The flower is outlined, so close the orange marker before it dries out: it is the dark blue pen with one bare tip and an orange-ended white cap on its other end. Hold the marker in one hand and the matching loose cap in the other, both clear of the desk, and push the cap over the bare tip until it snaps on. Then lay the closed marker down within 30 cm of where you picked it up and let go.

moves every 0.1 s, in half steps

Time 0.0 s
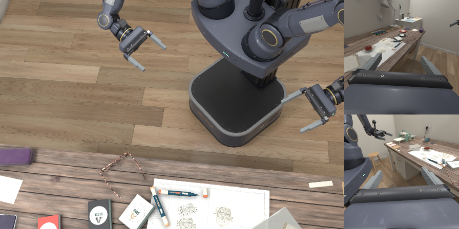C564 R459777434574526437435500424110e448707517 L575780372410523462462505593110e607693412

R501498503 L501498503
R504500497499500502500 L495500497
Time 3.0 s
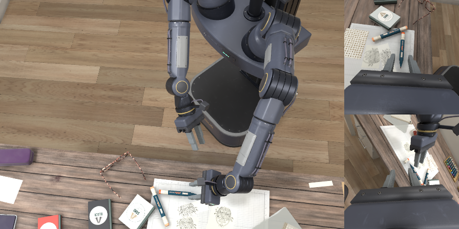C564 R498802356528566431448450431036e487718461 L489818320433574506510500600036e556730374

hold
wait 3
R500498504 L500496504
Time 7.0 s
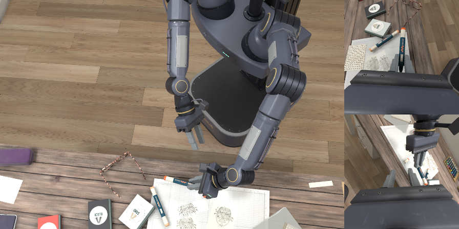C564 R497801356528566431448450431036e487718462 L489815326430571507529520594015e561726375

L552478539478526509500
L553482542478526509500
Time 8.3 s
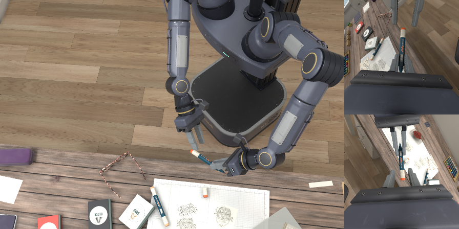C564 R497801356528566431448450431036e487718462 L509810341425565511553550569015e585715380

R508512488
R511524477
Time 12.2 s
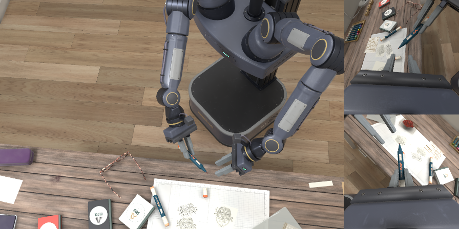C564 R488808350528567431425471441014e487729456 L512805335425563479506538592036e590709386

R448488515511524477500 L488502492507466504500
R448490515511522477500 L489504490507464504500
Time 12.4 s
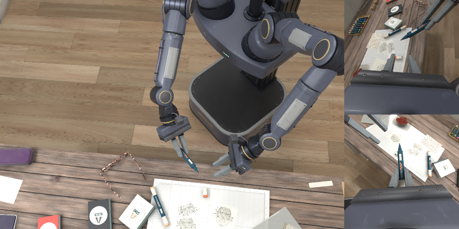C564 R482807351528568432418480447014e485729457 L511806334427562471493535593036e591709386

R454490513508520479500 L490504493508468502500
R463492511506516483500 L493502496508476502500e533532487
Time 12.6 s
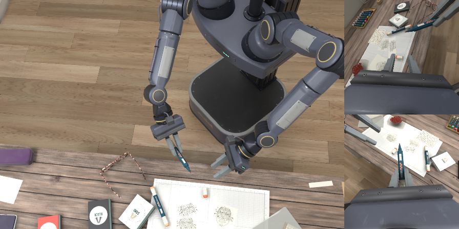C564 R477807352528568432413488452014e483729457 L509806333431563465483532593036e595712385

R469492509507514486500 L492504503508482502500e506514492
R471494508506514487500 L494504504508482502500e460482500
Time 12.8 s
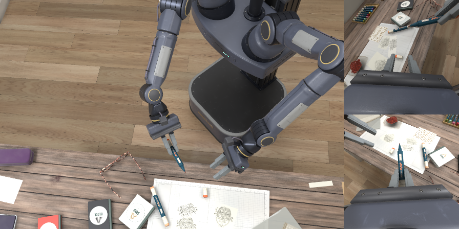C564 R474806352528568433410494456014e482730458 L509807333432564463477528593036e596714384

R463494511508516484500 L490502497506474501500e418458509
R454490513508520479500 L490502493506466501500e399454515
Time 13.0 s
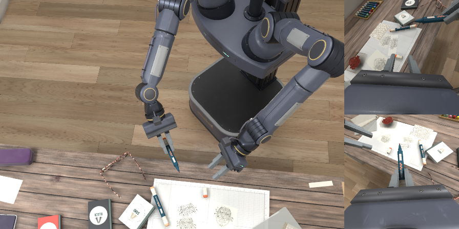C564 R469805353528568433407501462014e481730458 L508808333436565458467526591036e588710385

R451490514509522478500 L492502489507464504500e400462518
R456490512510520480500 L494504490509464504500e405472520
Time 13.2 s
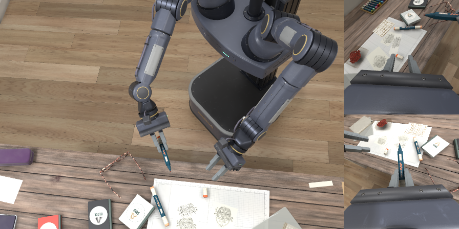C564 R464804354528568433405510471014e479731459 L507808331441565452455523586036e577705387

R468492511507514486500 L493504492510464503500e409478522
R480494508504510491500 L492504494511462501500e409484526
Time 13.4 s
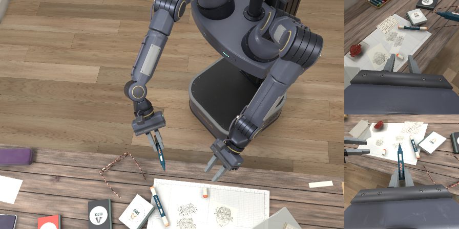C564 R461804355529569433404516475014e477732459 L506809330447567447443519580036e568703389

R488496505 L492504494511462501500e404486531
R496498503501502498500 L493506496510464503500e391492540
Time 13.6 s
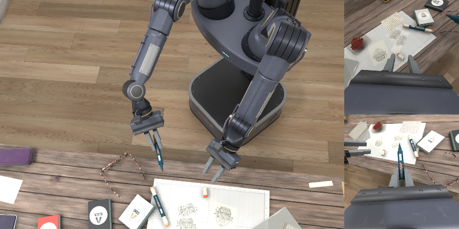C564 R460804355528569433404517477014e477732459 L505810329454569443433515573036e559701392

L491506496510464503500e377498551
L491504496508464502500e380506557
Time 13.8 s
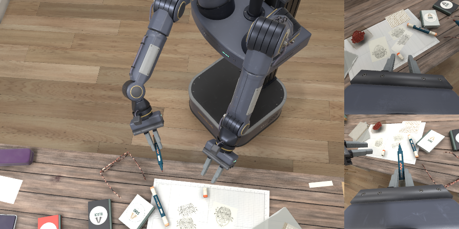C564 R460804355528569433404518477014e477733459 L504811329461570440424512564036e546701397

L492504494508464502500e394514557
L494506495508464502500e410520552
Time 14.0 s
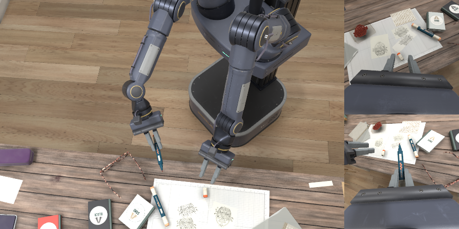C564 R460804355529569433404518477014e477733459 L503811328468572438416509553036e535702403

L494506495510464503500e425522543
L493506496510464503500e436524535
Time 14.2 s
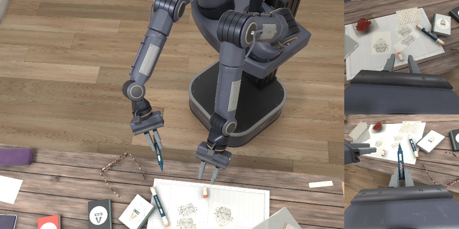C564 R460804355528569433404517477014e477732459 L502812327476574437410506542036e527704408

L495508497510464503500
L495510497510462503500
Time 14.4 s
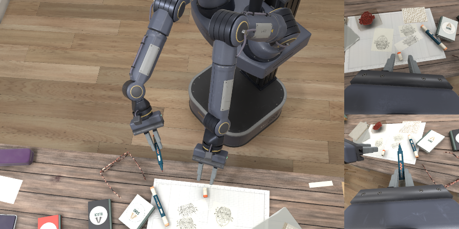C564 R460804355528569433404517477014e477732459 L502813327483576437405504530036e522706411

L497510496510462503500
L496510498509466500500
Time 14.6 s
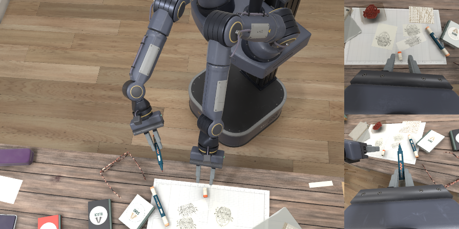C564 R460804355528569433404517477014e477732459 L501815326491578439401502517036e518709412

L500512500509466500500
L500512500508470502500
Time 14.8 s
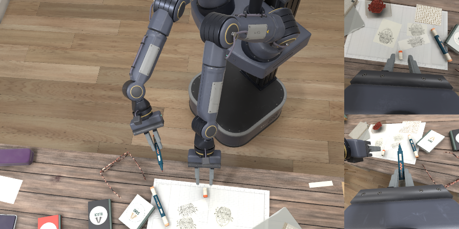C564 R460804355528569433404517477014e477732459 L501816326499581441400502504036e516711413

L503510499505478503500
L504510497504488502500e503510484
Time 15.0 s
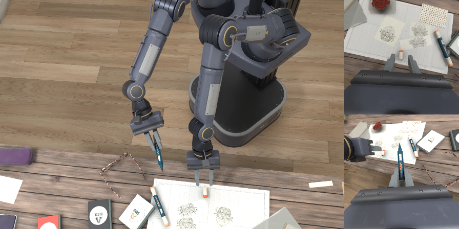C564 R460804355528569433404517477014e477732459 L501818325502582442400501497036e515712412

L503506499502494501500e505506485
hold
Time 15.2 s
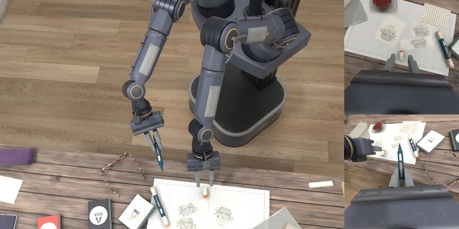C564 R460804355528569433404517477014e477732459 L501818325503582443400500496036e516713410

hold
hold
hold
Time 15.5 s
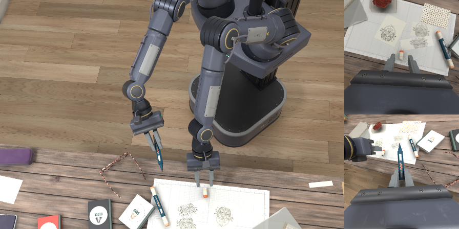C564 R460804355528569433404517477014e477732459 L501818325503582443400500496036e516713410

L500508500
L501520494
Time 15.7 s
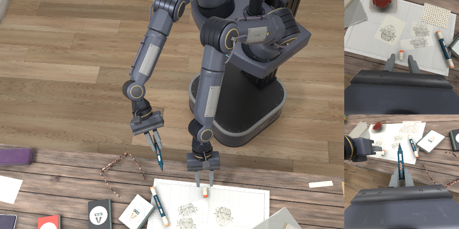C564 R460804355528569433404517477014e477732459 L501819325503582443400500496036e516713410

L502534487e499530470
L501544485500502500500e502536463
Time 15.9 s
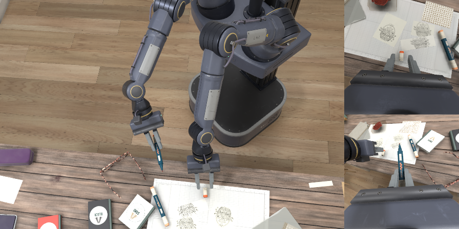C564 R460804355528569433404517477014e477732459 L501823323503582443400500496036e515716408

L501542485e501536467
L501534489e499530475
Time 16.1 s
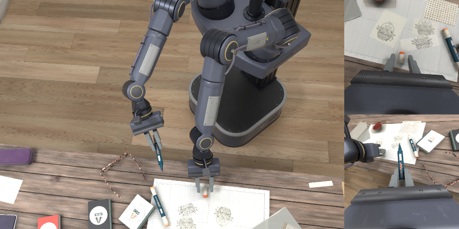C564 R460804355528569433404517477014e477733459 L502827322503582443400501496036e516720404

L501524494e500522482
L500514496
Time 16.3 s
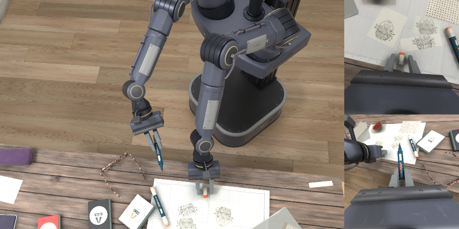C564 R460804355528569433404517477014e477732459 L502831320502582443400501496036e516722402

L501506498
hold
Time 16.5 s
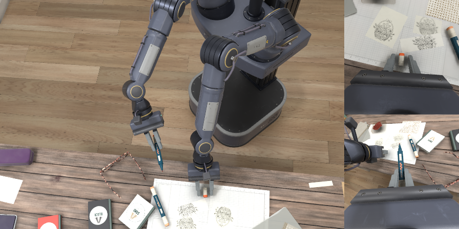C564 R460804355528569433404517477014e477732459 L502832320502582443400501496036e515723402

L501498503
L501498503499500502464
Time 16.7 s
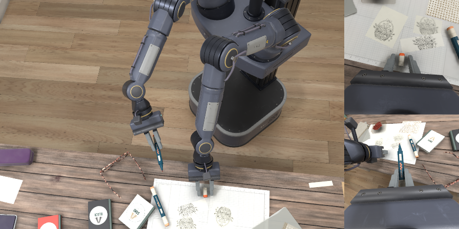C564 R460804355528569433404517477014e477732459 L502832320502582443400500497036e515723402

hold
L499498502500500500500
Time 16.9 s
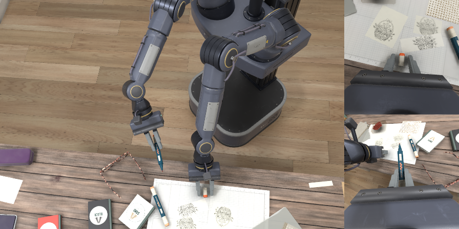C564 R460804355528569433404517477014e477732459 L502832320502582443400500497036e515723402

hold
hold
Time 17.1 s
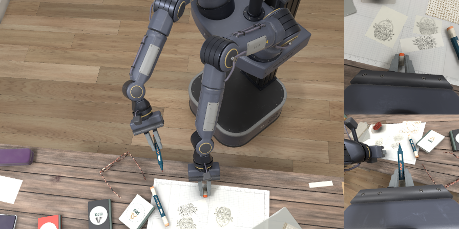C564 R460804355528569433404517477014e477732459 L502832320502582443400500496015e515723401

hold
hold
hold
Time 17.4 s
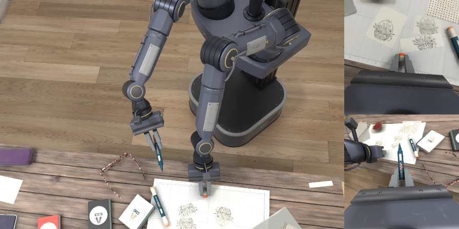C564 R460804355528569433404517477014e477732459 L502832320502582443400500496015e516723401

R504498504499502497500 L501486503
R509498504501506494500 L500474504
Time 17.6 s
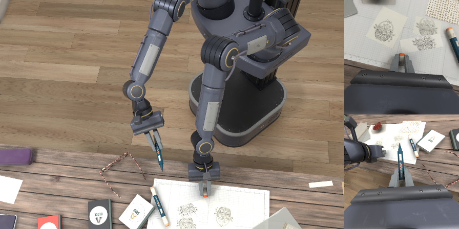C564 R460804355529569433404518478014e477732459 L502831320502582443400500496015e516723402

R515496505505512489500 L497464505505504509500e544464479
R524498505509516482500 L493460505510506516500e575452461
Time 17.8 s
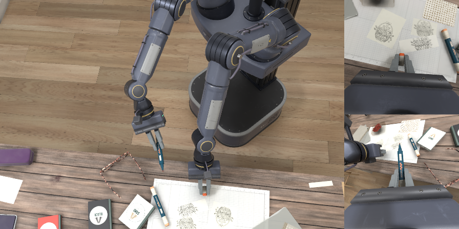C564 R462804356529569433404522482014e478731459 L501828320499583444400498498015e520719400

R530498506509520478500 L488458505514508522500e598454450
R532498507510522476500 L479458510514512527500e605464449
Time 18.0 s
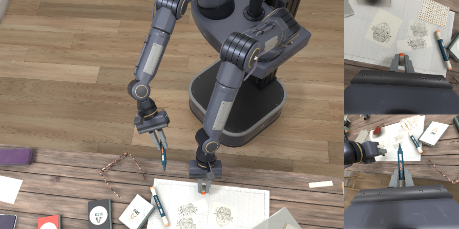C564 R466804356530569434406533492014e479730459 L499823321489585449401488501015e529714396

R532496507511524477500 L469462514514512529500
R532496507511524477500 L461466516516512530500
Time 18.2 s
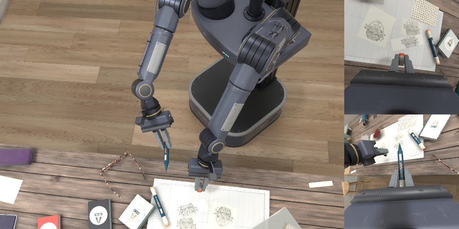C564 R469804356530569434409541502014e481728459 L496819322477586455403477504015e540711391

R532500507510522476500 L457474519514512529500
R532498507510522476500 L455478520514512529500e586524451
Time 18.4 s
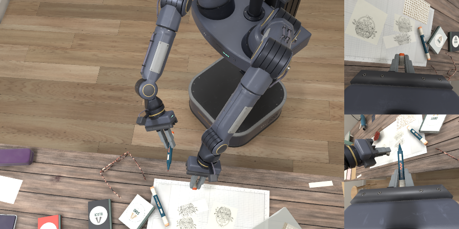C564 R473804357530569434414549511014e483726459 L491817324466585460406466507015e550711387

R532496507511524477500 L452484521516512530500e586540449
R532498507511524477500 L453484519516514530500e580552450
